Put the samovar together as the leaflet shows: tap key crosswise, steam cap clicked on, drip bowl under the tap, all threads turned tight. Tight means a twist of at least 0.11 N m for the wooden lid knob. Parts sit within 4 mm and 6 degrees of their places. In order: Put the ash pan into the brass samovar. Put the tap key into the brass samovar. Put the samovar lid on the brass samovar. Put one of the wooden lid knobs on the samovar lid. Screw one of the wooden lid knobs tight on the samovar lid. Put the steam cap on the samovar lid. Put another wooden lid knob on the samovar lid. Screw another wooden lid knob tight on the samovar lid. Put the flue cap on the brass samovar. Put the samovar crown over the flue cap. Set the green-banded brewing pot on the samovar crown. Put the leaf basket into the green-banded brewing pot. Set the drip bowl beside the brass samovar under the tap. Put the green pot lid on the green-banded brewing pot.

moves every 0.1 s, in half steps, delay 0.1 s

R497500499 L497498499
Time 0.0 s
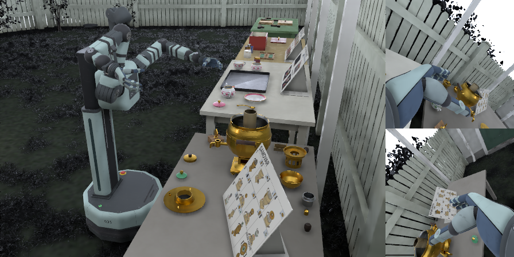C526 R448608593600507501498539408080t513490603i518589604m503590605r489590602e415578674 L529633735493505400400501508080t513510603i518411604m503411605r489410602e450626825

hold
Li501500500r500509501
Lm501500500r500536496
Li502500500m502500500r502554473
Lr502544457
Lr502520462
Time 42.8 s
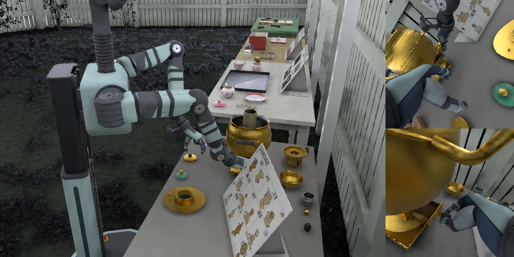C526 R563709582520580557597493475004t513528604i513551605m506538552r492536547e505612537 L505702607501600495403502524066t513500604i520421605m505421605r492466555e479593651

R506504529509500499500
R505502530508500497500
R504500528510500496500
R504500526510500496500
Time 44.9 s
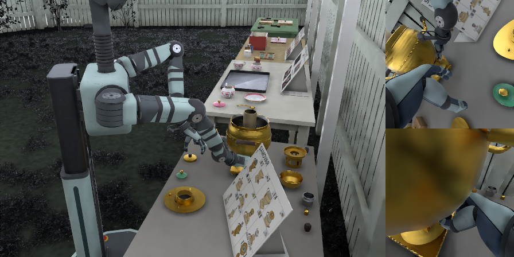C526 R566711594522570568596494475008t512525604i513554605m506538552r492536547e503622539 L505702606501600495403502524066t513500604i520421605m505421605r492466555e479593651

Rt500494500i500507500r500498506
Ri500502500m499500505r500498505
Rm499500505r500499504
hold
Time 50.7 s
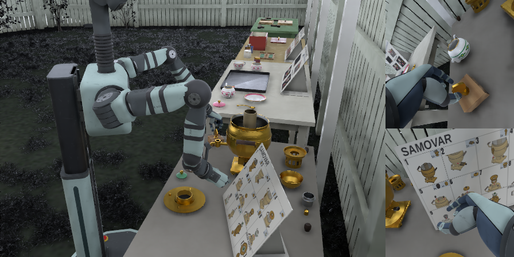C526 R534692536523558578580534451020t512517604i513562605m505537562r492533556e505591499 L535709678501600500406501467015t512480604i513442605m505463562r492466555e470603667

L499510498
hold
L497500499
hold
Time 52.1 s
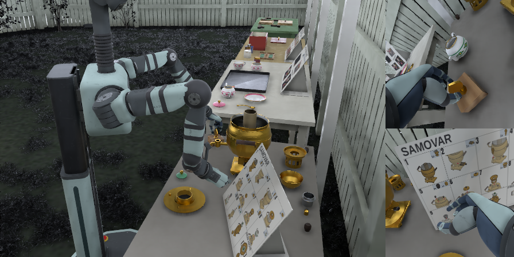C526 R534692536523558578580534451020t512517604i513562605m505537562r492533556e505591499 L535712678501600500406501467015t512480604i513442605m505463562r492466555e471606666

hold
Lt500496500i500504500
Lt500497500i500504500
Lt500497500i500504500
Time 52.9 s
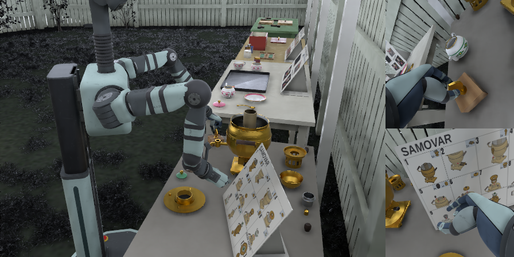C526 R534692536523558578580534451020t512517604i513562605m505537562r492533556e505591499 L535712678501600500406501467003t513473604i513451605m505463562r492466555e471606666

Lt500496500i501505500
Li501505499
Lt500499500i500502499
Lt501497499i501506498
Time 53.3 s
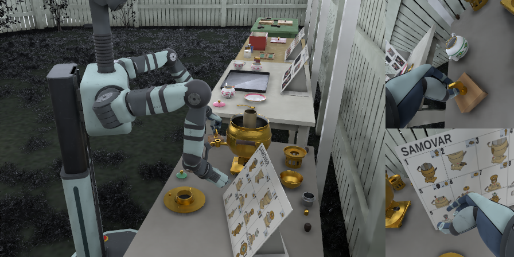C526 R534692536523558578580534451020t512517604i513562605m505537562r492533556e505591499 L535712678501600500406501467000t512470605i514455606m505463562r492466555e471605666

Lt501492497i501509497m500500498r500500498
Lt501489496i502512495m500500497
Lr500500497
L497492499m500500497
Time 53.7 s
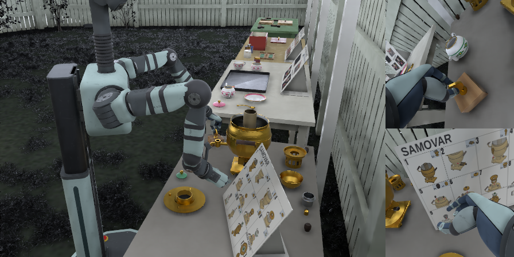C526 R534692536523558578580534451020t512517604i513562605m505537562r492533556e505591499 L535712678501600500406501467000t513470604i514456605m505463560r492466554e471606666

L497482499i502511496r500500498
L497474499t501489496m500500497r500500498
L499468498
L499466498m500500497r500500498
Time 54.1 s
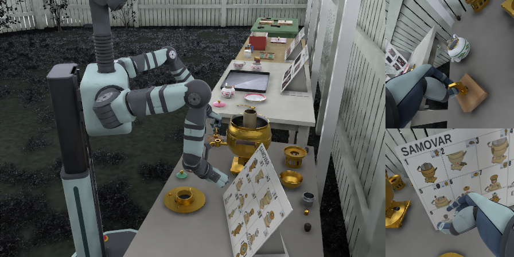C526 R534692536523558578580534451020t512517604i513562605m505537562r492533556e505591499 L535708678501600500406501467000t512469604i514456605m505463557r492466551e470603667

L499466498
L497472499t502490497m500500498r500499498
L497478499
L499488498
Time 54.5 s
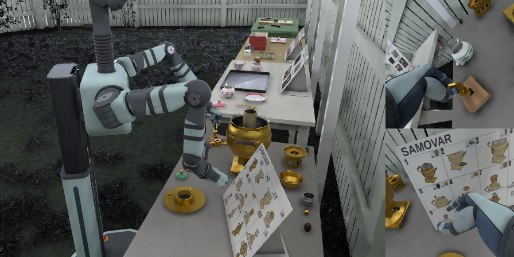C526 R534692536523558578580534451020t512517604i513562605m505537562r492533556e505591499 L535702678502600500406501467000t512469604i514456606m505463554r492466549e468598667

Lm500499499r500499499
hold
hold
L497480488500504500500
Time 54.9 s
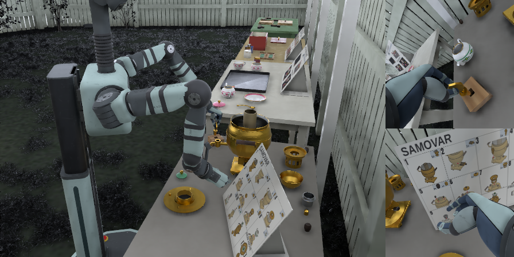C526 R535692536523558578580534451020t512517604i513562605m505537562r492533556e505591499 L535701678501600500406501467000t512469604i514456605m505462553r492464548e468597667

L498460473500506500500
L498442459499508498500
L497430450499510498500
L497424446501510497500
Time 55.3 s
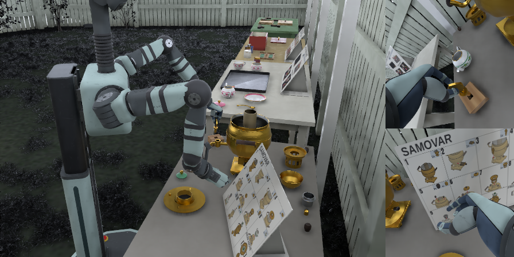C526 R534692536523558578580534451020t512517604i513562605m505537562r492533556e505591499 L535692672502600499404502472000t512469604i514456605m505462553r492464548e467590667

L497424446500510500500
L497426446500512500500
L498426447499512498500
L497428443499510498500
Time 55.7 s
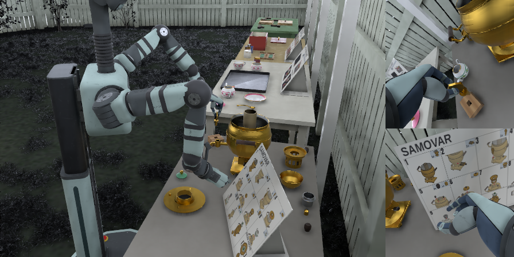C526 R535692536523558578580534451020t512517604i513562605m505537562r492533556e505591499 L534674659503600499402503481000t512469604i514456605m505462553r492464548e461574663

L498434436499512498500t503489497r500499499e486458481
L497452427499514498500e495470480
L497472419499516498500
L497496415499518498500
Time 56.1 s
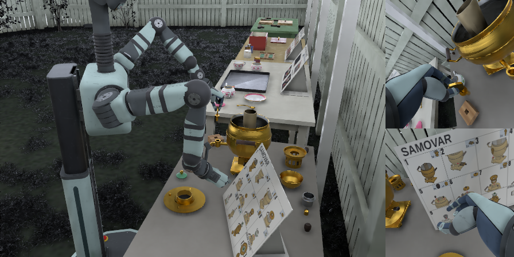C526 R534692536523558578580534451020t512517604i513562605m505537562r492533556e505591499 L534665646504600498401504489000t512469604i514456606m505462553r492463547e459567659

L497514415499518498500
L497528415499518498500
L496530418498518497500
L496526432498514497500
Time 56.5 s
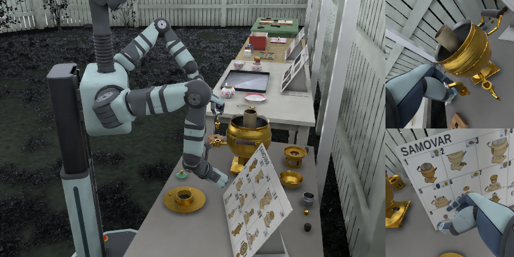C526 R535692536523558578580534451020t512517604i513562605m505537562r492533556e505591499 L533668627505600497400505503000t513469604i514456606m505462553r492463547e464567653

L495520451499510498500
L495510473
hold
L498498501
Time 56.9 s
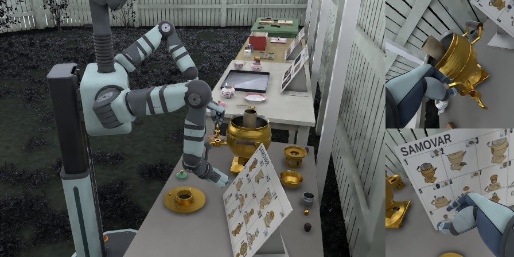C526 R535692536523558578580534451020t512517604i513562605m505537562r492533556e505591499 L533672618506600496401506509000t513469604i514456606m505462553r492463547e470570648

hold
hold
L502506499503502501500
L503514498504504502500
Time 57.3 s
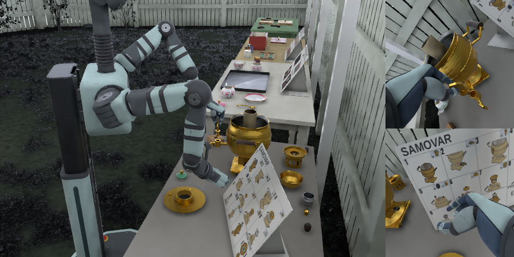C526 R534692536523558578580534451020t512517604i513562605m505537562r492533556e505591499 L533673619506600497401506509000t513469604i514456606m505462553r492463547e470570648

L502526499
L500534500
L497536499
L498530501
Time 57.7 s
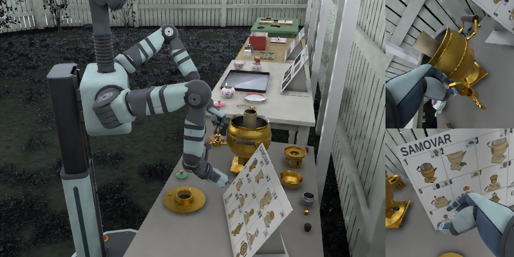C526 R535692536523558578580534451020t512517604i513562605m505537562r492533556e505591499 L534679618505600498401505511000t513469604i514456606m505462553r492463547e473574647

L498522501
L497514499
L496510500
L497506499
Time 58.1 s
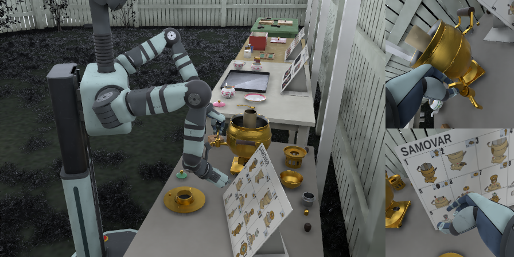C526 R535692536523558578580534451020t512517604i513562605m505537562r492533556e505591499 L534684618505600498401505511000t513469604i514456606m505462553r492463547e475578647

L498502501
hold
hold
hold
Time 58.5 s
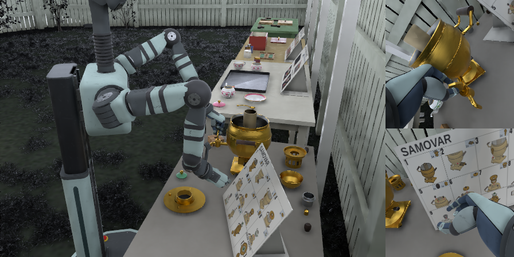C526 R534692536523558578580534451020t512517604i513562605m505537562r492533556e505591499 L534684618505600498401505511000t513469604i514456606m505462553r492463547e476578647

Lt502494498i501505498
Lt499500500i500500501
Lt500501500
Lt500501500i500499500
Lt500501500
Lt500501500i500499500
Lt500505500i499495500
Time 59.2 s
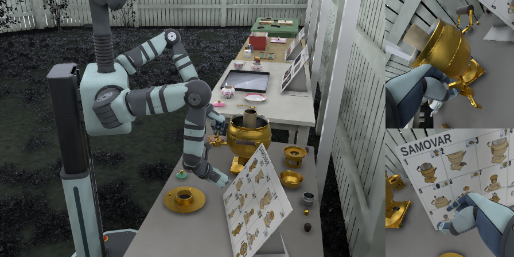C526 R535692536523558578580534451020t512517604i513562605m505537562r492533556e505591499 L534684618505600498401505511001t513471605i514454606m505462553r492463547e476578647

Lt500508500i498490500m500499503r500501504
Lt500506500m500501506
Lt500503500m500501504r500501504
Lm500501505r500501504
